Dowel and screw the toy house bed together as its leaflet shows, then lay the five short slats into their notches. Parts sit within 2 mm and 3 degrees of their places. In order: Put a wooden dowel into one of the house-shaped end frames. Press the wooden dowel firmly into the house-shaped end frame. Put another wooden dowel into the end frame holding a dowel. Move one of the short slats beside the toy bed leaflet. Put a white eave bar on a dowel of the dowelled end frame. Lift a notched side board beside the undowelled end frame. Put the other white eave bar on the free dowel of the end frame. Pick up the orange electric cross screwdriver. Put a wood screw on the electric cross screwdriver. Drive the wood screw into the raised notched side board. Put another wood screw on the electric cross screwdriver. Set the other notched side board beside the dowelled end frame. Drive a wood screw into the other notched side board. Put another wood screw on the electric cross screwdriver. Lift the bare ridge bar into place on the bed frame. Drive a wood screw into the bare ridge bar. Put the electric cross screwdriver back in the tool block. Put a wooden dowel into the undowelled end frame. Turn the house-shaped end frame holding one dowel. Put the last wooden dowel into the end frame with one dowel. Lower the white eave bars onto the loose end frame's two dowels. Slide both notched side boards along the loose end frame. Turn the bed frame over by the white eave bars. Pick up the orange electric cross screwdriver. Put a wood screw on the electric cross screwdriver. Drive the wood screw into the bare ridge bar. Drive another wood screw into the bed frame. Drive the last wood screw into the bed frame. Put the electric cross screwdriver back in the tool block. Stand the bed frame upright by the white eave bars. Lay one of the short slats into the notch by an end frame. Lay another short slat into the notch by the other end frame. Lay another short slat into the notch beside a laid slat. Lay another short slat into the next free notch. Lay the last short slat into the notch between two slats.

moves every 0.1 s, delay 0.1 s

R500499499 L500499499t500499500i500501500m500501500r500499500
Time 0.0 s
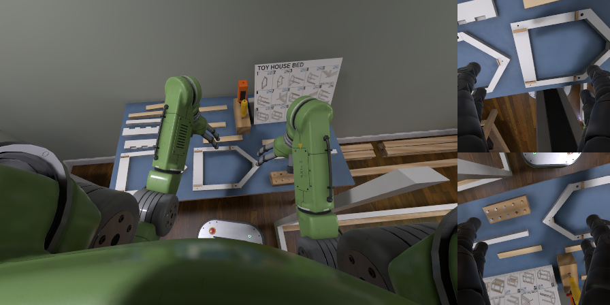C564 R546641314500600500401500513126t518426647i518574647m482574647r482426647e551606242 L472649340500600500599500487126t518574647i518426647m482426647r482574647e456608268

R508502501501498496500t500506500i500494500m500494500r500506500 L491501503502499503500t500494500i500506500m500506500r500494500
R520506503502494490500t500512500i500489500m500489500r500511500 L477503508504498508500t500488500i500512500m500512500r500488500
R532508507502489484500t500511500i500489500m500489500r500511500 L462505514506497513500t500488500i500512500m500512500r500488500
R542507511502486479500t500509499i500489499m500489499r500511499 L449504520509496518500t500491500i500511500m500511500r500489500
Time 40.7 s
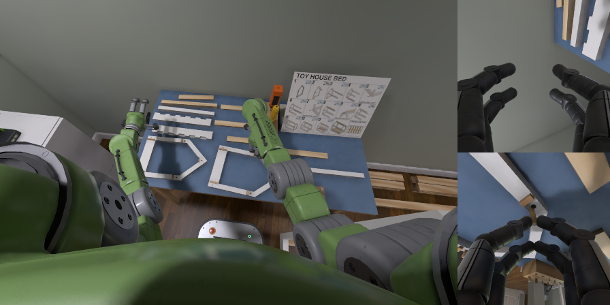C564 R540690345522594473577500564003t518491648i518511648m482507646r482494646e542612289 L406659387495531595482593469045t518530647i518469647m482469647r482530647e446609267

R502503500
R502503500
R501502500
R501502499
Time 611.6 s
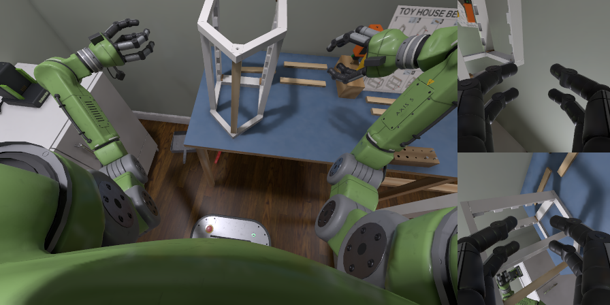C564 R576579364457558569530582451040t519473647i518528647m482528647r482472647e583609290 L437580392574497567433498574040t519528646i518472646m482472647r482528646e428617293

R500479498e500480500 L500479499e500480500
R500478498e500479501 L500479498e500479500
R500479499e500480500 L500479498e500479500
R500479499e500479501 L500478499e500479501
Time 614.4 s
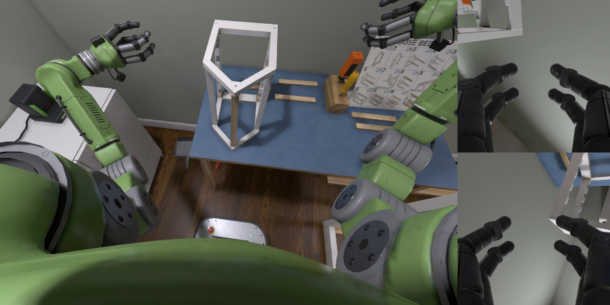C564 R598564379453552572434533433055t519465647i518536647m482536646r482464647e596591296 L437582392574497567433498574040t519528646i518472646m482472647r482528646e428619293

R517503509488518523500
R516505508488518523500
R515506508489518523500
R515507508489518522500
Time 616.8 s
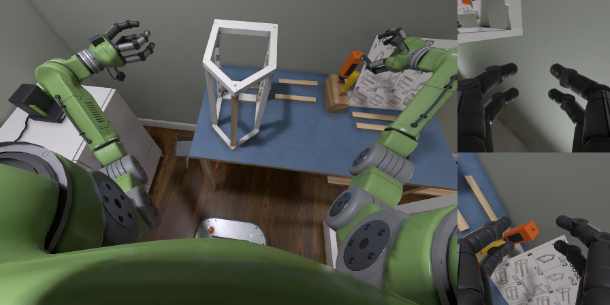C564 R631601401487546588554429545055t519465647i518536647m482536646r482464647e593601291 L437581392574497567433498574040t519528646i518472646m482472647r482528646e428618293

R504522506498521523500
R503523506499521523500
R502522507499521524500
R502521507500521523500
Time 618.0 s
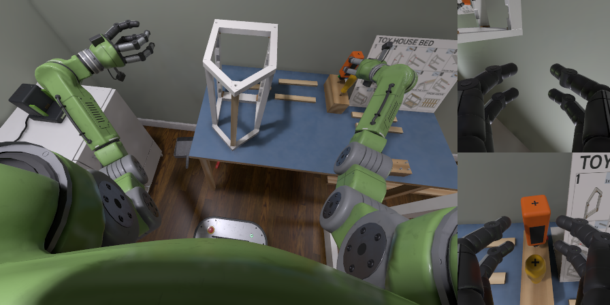C564 R635625414512547587599500486055t519465647i518536647m482536646r482464647e586604295 L437581392574497567433498574040t519528646i518472646m482472647r482528646e428618292

hold
L500499498
hold
R501503504501500500500
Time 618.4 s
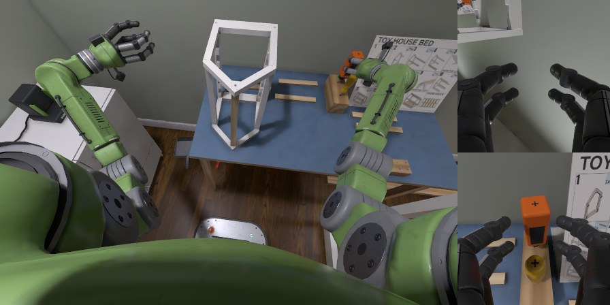C564 R635624414512547587599500486055t519465647i518536647m482536646r482464647e586604295 L437581392574497567433498574040t519528646i518472646m482472647r482528646e428618293

R503509512502500500500
R504513517502500500500
R504511518502501500500
R503509516
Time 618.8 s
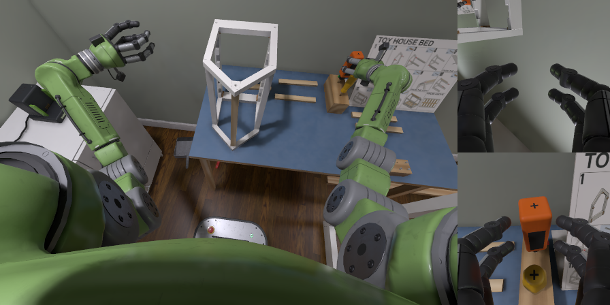C564 R637628420512545588599500486055t519465647i518536647m482536646r482464647e588600300 L437581392574497567433498574040t519528646i518472646m482472647r482528646e428618293

R502506513
R501503508
hold
R499500499
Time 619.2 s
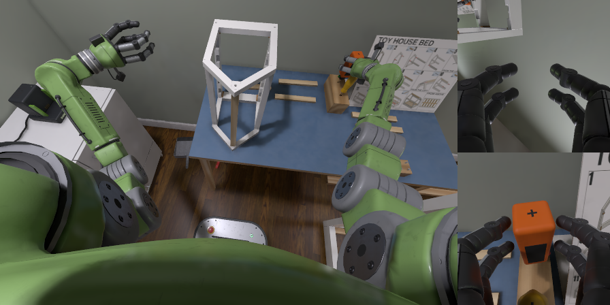C564 R638631425513544589599501486055t519465647i518536647m482536646r482464647e590595304 L437581392574497567433498574040t519528646i518472646m482472647r482528646e428618292

hold
Rt500506500i500494500m500495500r500506500
Rt500511500i500489500m500489500r500511500
Rt500512500i500488500m500488500r500512500
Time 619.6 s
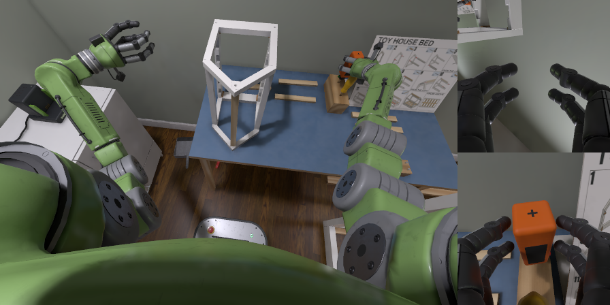C564 R638631426513544589599500485054t519466647i518535647m482535646r482465647e590595304 L437581392574497567433498574040t519528646i518472646m482472647r482528646e428618292

Rt500504500i500493500m500492500r500507500
Rt500511496i500485495m500484495r500515495
Rt500528487i500463482m500462482r500536482
Rt499541476i500448465m500446464r500552464
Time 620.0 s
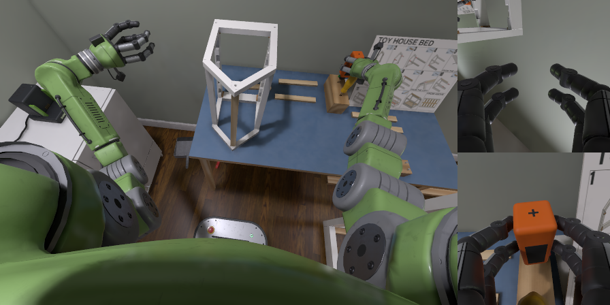C564 R638631426513544589599500485039t519472647i518527647m482528647r482474647e590595304 L437581392574497567433498574040t519528646i518472646m482472647r482528646e428618292

Rt499541477i500448465m500446464r500552464
Rr500551465
Rt500539478
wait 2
R499482497
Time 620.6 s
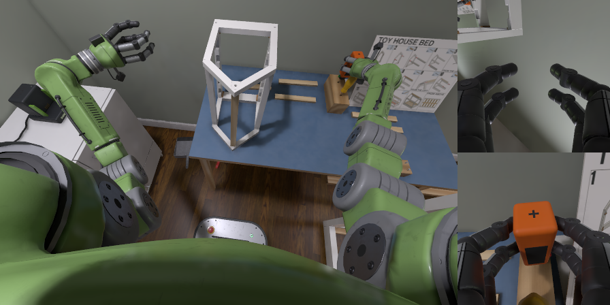C564 R638632426513544589599500485035t518475646i518525645m482527646r482476645e590594304 L437581391574497567433498574040t519528646i518472646m482472647r482528646e428618292

R499464498
R500445499
R499439497
R501435493500501500500
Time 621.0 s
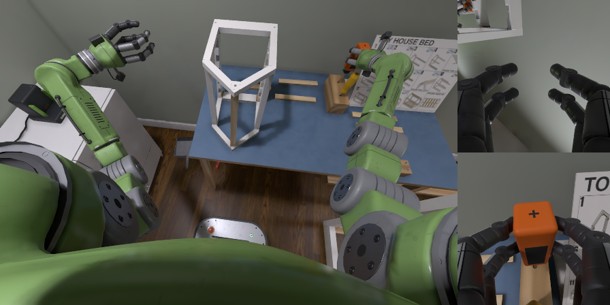C564 R637616425513545589599501485035t518475646i518525645m482527646r482476645e589591303 L437581391574497567433498574040t519528646i518472646m482472647r482528646e428618292

R503436489500503500500
R506440480500503500500e503490497 Le500498501
R509444470500503500500
R512450461500503500500
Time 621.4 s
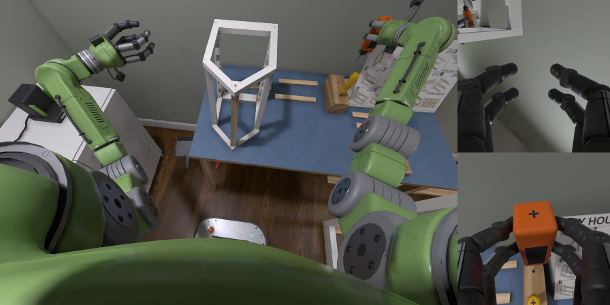C564 R639593421516545588598500482035t518475646i518525645m482527646r482476645e590587302 L437581392574497567433498574040t519528646i518472646m482472647r482528646e428618292

R514456455500503500500
R516462450500503500500
R518469447499503500500
R519476444499503500500
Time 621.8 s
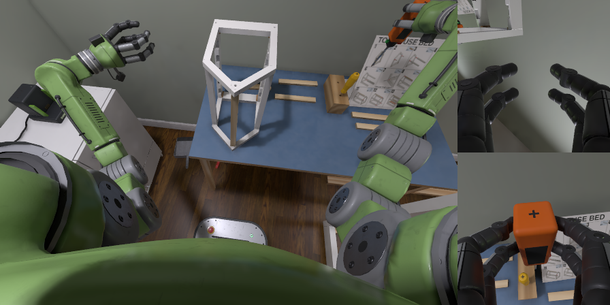C564 R646573400521545587597500477035t518475646i518525645m482527646r482476645e593587292 L437581392574497567433498574040t519528646i518472646m482472647r482528646e428618292

R519481442500502500500
R519488441500502500500
R519493440499503500500
R519499440499503500500
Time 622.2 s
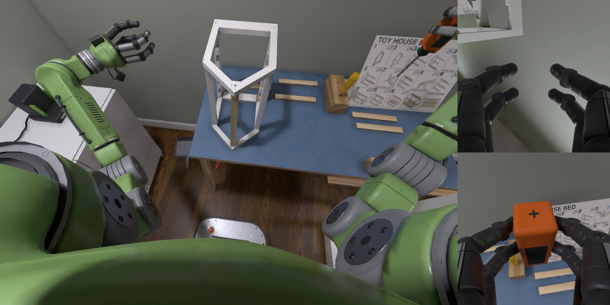C564 R653567378524545586596500473035t518475646i518525645m482527646r482476645e596589283 L437581392574497567433498574040t519528646i518472646m482472647r482528646e428618292

R519504440500502500500
R519511441500502500500
R519517442499502500500
R518523444499503501500
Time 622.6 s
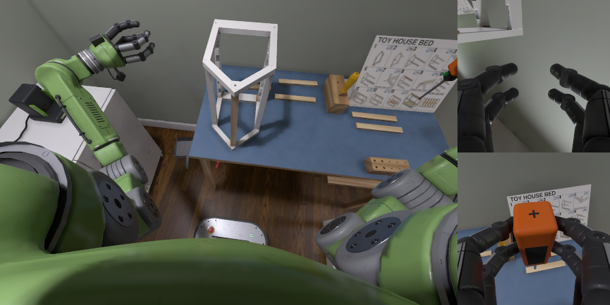C564 R661569353528545585595500469035t518475646i518525645m482527646r482476645e597594270 L437581392574497567433498574040t519528646i518472646m482472647r482528646e428618293

R517528447499503501500
R516534450499503500500
R514540454500503500500
R512547461500503500500
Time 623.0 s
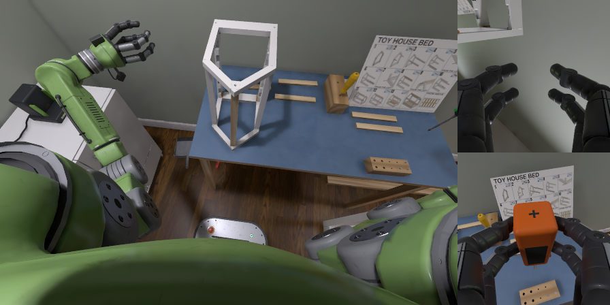C564 R669584328532546583593500464035t518475646i518525645m482527646r482476645e592605255 L437581392574497567433498574040t519528646i518472646m482472647r482528646e428618293

R509551469499503500500
R506551479499503500500
R503547487500503500500r499550467
R500540494
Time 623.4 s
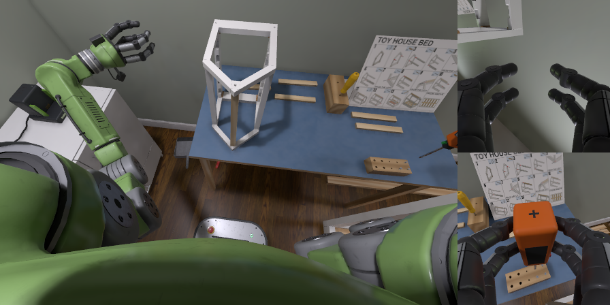C564 R673606316536547581592500460035t518475646i518525645m482527646r482476645e584615249 L437581392574497567433498574040t519528646i518472646m482472647r482528646e428618293

R499531497
R499517499
R499505499
hold
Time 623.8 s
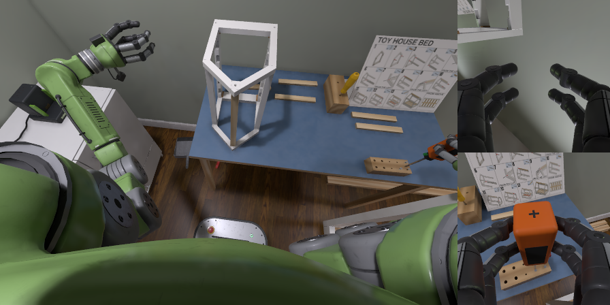C564 R673617315536547581591500459035t518475646i518525645m482527646r482476645e582618248 L437581392574497567433498574040t519528646i518472646m482472647r482528646e428618293

hold
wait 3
R499497499
hold
hold
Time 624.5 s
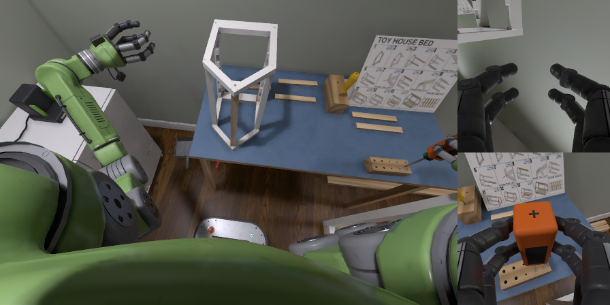C564 R673617316536547581591500459035t518475646i518525645m482527646r482476645e581618248 L437581392574497567433498574040t519528646i518472646m482472647r482528646e428618293

hold
R499503499
R500508499500501499500
R500508499
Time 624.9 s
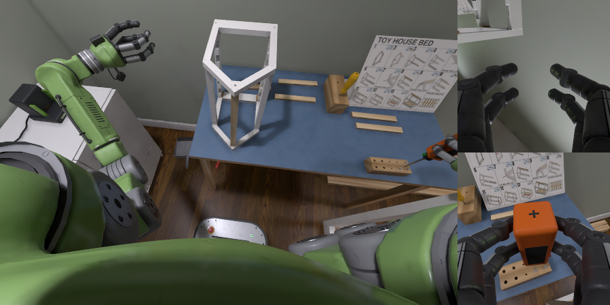C564 R673619316537547580591499458035t518475646i518525645m482527646r482476645e581619248 L437581392574497567433498574040t519528646i518472646m482472647r482528646e428618293

R499506499
R499505499
R499504499
R499503499
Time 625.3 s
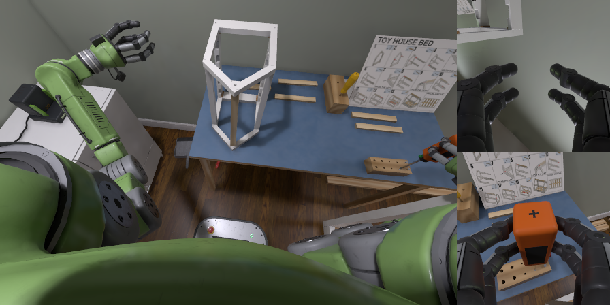C564 R673621316537547580591499458035t518475646i518525645m482527646r482476645e580620248 L437581392574497567433498574040t519528646i518472646m482472647r482528646e428618293

R499505499
hold
R500504499499500501500
R500500499
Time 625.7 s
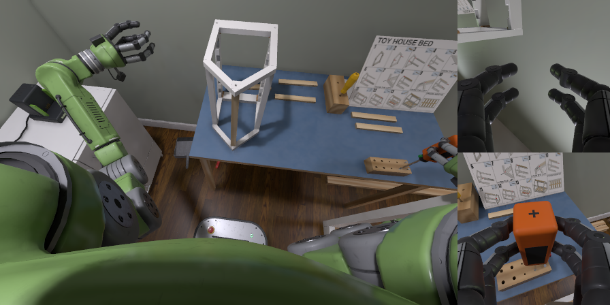C564 R673622316538546580591499458035t519475646i518525645m482527645r482476645e580620248 L437581392574497567433498574040t519528646i518472646m482472647r482528646e428618293

R500493499
R500486499
R500481499
R499478499
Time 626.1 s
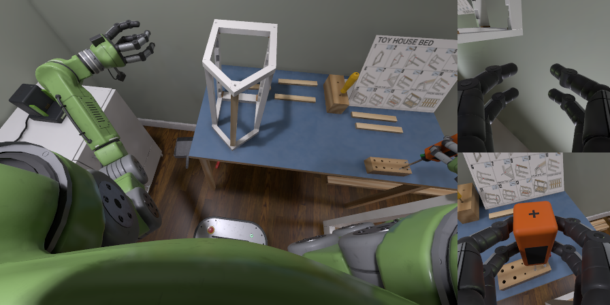C564 R673618316537547580591499458035t518475646i518525645m482527646r482476645e581619248 L437581392574498567433498574040t519528646i518472646m482472647r482528646e428618293

R499476499
R499478499
R499482499
R500489499
